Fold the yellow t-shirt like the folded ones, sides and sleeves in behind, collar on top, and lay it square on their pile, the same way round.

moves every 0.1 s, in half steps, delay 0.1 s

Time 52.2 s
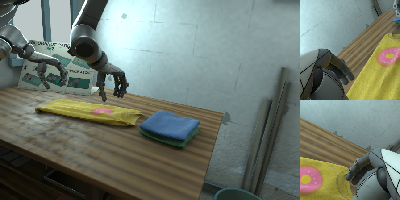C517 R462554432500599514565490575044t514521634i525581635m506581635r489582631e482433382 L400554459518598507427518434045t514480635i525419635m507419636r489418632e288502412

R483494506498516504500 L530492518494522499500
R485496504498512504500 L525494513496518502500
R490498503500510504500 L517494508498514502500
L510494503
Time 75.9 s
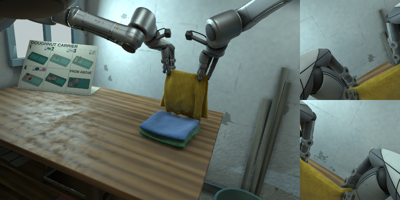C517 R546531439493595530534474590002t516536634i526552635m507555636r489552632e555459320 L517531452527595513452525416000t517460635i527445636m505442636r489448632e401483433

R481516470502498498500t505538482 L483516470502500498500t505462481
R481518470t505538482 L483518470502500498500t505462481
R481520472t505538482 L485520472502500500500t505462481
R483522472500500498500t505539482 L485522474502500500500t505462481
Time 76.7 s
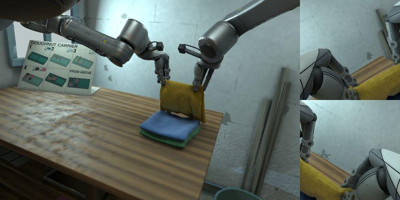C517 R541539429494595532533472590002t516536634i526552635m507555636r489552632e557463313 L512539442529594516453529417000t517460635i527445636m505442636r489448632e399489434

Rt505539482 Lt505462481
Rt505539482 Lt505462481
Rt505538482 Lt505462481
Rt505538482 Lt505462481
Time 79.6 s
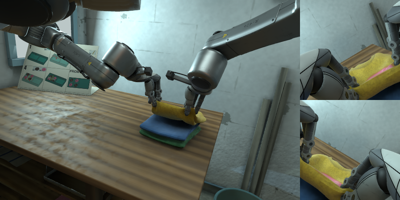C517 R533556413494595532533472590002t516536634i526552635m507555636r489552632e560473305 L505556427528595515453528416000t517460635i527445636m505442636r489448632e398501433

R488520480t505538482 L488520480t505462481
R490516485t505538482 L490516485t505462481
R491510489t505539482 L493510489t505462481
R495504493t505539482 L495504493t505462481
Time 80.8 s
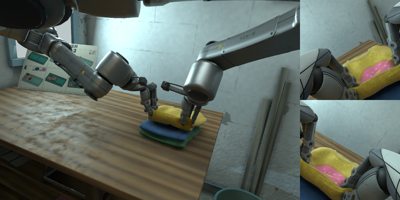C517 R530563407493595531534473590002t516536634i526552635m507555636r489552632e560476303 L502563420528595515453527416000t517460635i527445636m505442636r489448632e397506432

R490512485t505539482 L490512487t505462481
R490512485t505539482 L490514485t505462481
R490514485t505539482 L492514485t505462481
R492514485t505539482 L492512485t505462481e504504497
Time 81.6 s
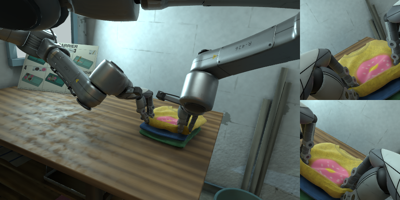C517 R527567403493595531534473590002t516536635i526552635m507556636r489552632e560479301 L499568416528595515453527416000t517460635i527445636m505441636r489448632e397509431

R496504498498500500500t505539482 L498502498t505462481
Rt505539482 Lt505462481
Rt505539482 Lt505462481
Rt505539482 Lt505462481
Rt505539482 Lt505462481
Rt505538483i493480490 Lt505464482i492523489
R497500496t503526490i496491496m499496497r500507501 L496498498t502476489i495512494m501505496r500493501
R497498494t500504497i500511501m499511499r500519502 L496496498t499499497i498493499m501491499r500481502
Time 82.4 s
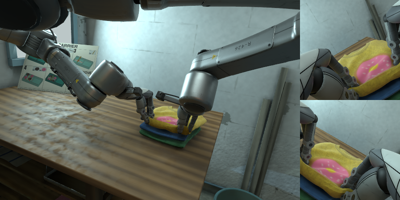C517 R527567402493595531534473590002t516536635i526553635m507556636r489552632e560479301 L499568416528595515453527416000t517460635i527445636m505441636r489448632e397509430

R497498496t498490499i501522501m499519500r500520500 L496494498t498514499i500481499m501488499r500480500
R497494496t498487500i500521499m499518500 L496492498t497517500i500481500m500484500
R496492498t497485501i498519498m499514500r500508498 L496492498t497518501i499482499m500486501r500492498
R496490498t499494501i499506499m500505500r500506499 L496492498t499507501i499494500m500493501r500494499
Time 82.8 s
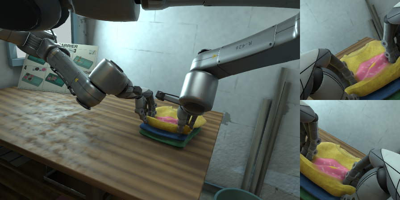C517 R527567402493595531534473590026t515530633i526571636m506572635r489571632e560479300 L499567415528595515453527416024t515469633i526429635m506429635r489429632e397509431

R496492498t500499500m500501500 L496492498t500501500m500499500
R498492496i500497500m500498500 L497492496t500498500i500502500m500502500r500498500
R498492496i500498500 L497492496
R496492498t500503500i500501500m500501500r500499500 L497492496t500499500i500501500
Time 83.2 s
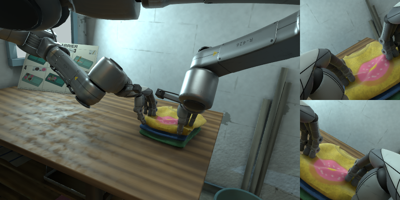C517 R527566401493595531534473590036t514525634i525577635m506577635r489577631e560478299 L499566415528595515453527416036t514476634i525423635m506423635r489423631e397508431

Rt501507499i500499500m501500500r500496500
Rt500500501i500500501r500500501
Rt500502500i500498500m500499500r500498500
Rt499496500i500499500r500502500
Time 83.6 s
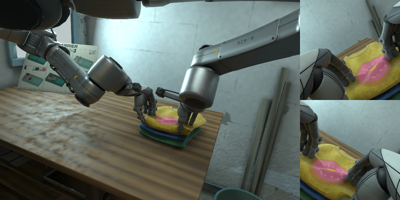C517 R527565401493595531534473590033t515528634i525576635m507577635r489575632e560477299 L499565414528595515453527416035t514475634i525424635m506424635r489423631e397508431

Ri500501500r500502500 Lt500501500i500499500m500499500r500499500
R497490496t499494500i500505500m500504500r500506500 L497490496498500502500t499505500i500495500m500495500r500495500
R495480493498500502500t499492500i500508500m500507500r500508500 L495482493t499508500i500492500m500492500r500492500
R493468491494500503500t498490500i500510500m500510500r500510500 L495470493496500502500t498510500i500490500m500489500r500489500
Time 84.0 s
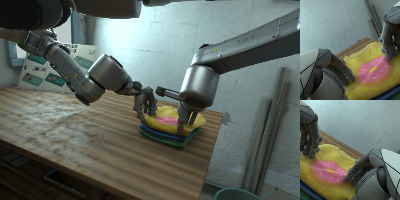C517 R526563400492595530534474590042t514522634i525580635m506580635r489580631e560476299 L498563414527595514452526416044t514479634i525419635m506419635r489419631e397507431

R495460491492500503500t499491500i500509500m500509500r500509500 L495460491494500503500t499508500i500492500e499474508
R499456494492500503500 L495454495492500503500e499464510
R500456498492500503500 L494454499492500503500
R504456498492500503500 L494454503491500505500
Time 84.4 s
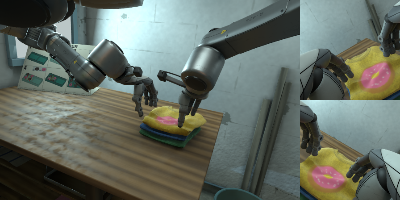C517 R526554399490597524535481592059t513514634i525589635m507589635r489589631e559468297 L498554413525596508452520415059t512487634i525412635m506411635r489411631e396501433

R508456499491500505500 L491456507491500505500
R514456498491500505500 L487456510492500503500
R514456500492498503500 L484456512494500503500e484466512
R514462500494498503500 L486462512494500503500
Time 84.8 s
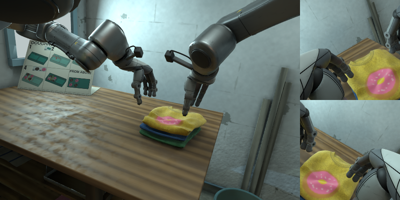C517 R529546399488598518535487593059t512513634i525589635m507589635r489589631e558463294 L496546414523597502451513414059t512487634i525411635m506411635r489411631e394497435

R512472499496500503500 L491472511496500503500
R506484501 L493484505498500502500
L496494502
hold
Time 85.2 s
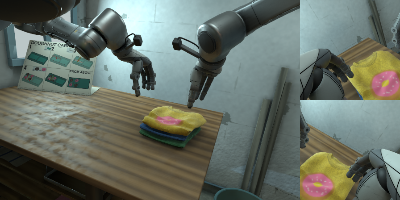C517 R531541399486598516535490593059t512513634i525589635m507589635r489589631e557460292 L494541416521598500451510413059t512487634i525411635m506411635r489411631e392492437

hold
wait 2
R502494496498500500500t500498500i500502500m500502500r500502500 L488494503500502502500t500502500i500498500m500498500r500498500
R511488493496498498500t499494500i500505500m500505500r500505500 L475488507t499505500i500494500m500494500r500494500
R517484490497496496500t499491500i500508500m500509500r500509500 L463480510500502504500t499509500i500491500m500491500r500491500
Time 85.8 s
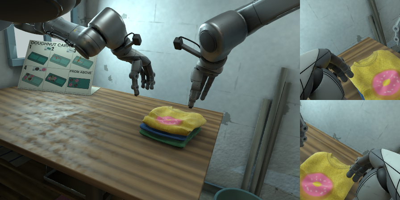C517 R533541398486598514534491594063t512511634i525591635m507591635r488591631e557460291 L492540417520598499450509414063t512489634i525409635m506409635r489409631e390491438

R522480486496496498500t498489500i500510500m500510500r500511500 L454476513499502506500t498510500i500490500m500490500r500490500
R524478487494496497500t498489500i500511500m500511500r500511500 L452476512499504506500t498511500i500490500m500489500r500489500e462470514
R524478487495496495500t498489500i500510500m500511500r500511500e495488489 L450476514499504508500t498511500i500489500m500489500r500489500e458470511
R526480487495494495500t498490499i500510500m500511500r500510500 L450476514497504508500t498511499m500489500r500489500e460476511
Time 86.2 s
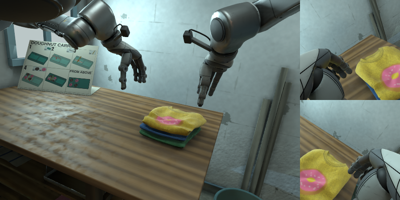C517 R538537395489599510531494595091t510497634i525604635m507604635r488605632e556457287 L482536420515599499448507415091t510502634i525395636m507396636r489395631e381485441

R526480487494494497500t499492499i500504500m500509500r500508500 L450476514497502508500t499508499i500493500m500492500r500492500e458474511
R526480485494496497500i500505499m500505500 L450474514499502506500i500495499
R524478485497496496500 L452474512499504506500
R524478487495496495500 L452476514499504508500i500499500
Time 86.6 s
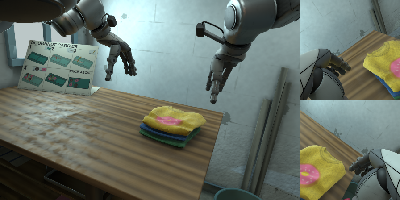C517 R545532392491599506527497596104t509490633i525612635m507613635r488613632e555457283 L471531423511599497446503416104t509510633i525388635m507388636r489387632e370480443

R522480486494496497500 L452476514499504508500
R520484488496496498500 L460480511499502506500
R513488491498498498500 L471486507500500504500
R505492495 L484492502
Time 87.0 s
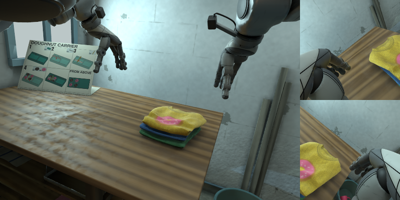C517 R549529390493600503525499597104t509489633i525613635m507613635r488613632e555456281 L463527426507600496444501417104t509510633i525388635m507388636r489387632e364477443

R500496498
hold
hold
hold
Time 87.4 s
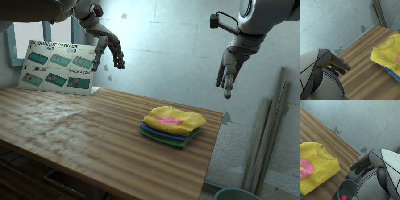C517 R550529389493600502525499597104t509489633i525613635m507613635r488613632e554456280 L462526426506600496444500417104t509510633i525388635m507388636r489387632e362476443

hold
hold
hold
L498498500
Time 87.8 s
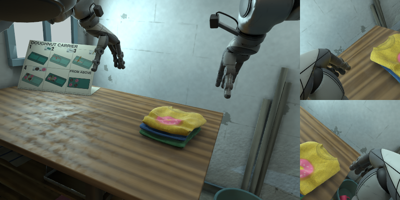C517 R550529389493600502525499597104t509489633i525613635m507613635r488613632e554456280 L462526426506600496444500417104t509510633i525388635m507388636r489387632e362476443

hold
hold
hold
hold
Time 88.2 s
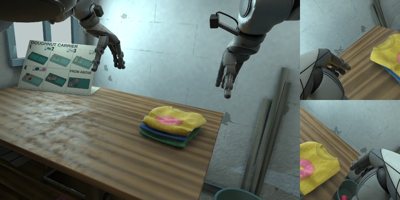C517 R550529389493600502525499597104t509489633i525613635m507613635r488613632e554456280 L462526426506600496444500417104t509510633i525388635m507388636r489387632e362476443

done
